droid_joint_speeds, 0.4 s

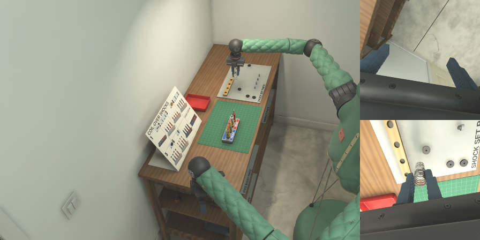R joints -30 85 40 102 87 -101 -63, 582 -752 153, 0 0 -100, -95 32 0, 21. L joints 91 46 -77 95 92 -104 50, 821 257 231, 0 0 -100, 0 100 0, 110. Torso joints 579. Base. Camera 755 1018 1395, 10 -73 -67, -99 -3 -12

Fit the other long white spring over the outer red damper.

[0.04, 0.22, -0.14, 0.32, 0.22, 0.15, 0.46, 1.00, 0.00, 0.00, 0.00, 0.00, 0.00, 0.00, 0.00, 0.00, 0.000, 0.000, 0.000, 0.000]
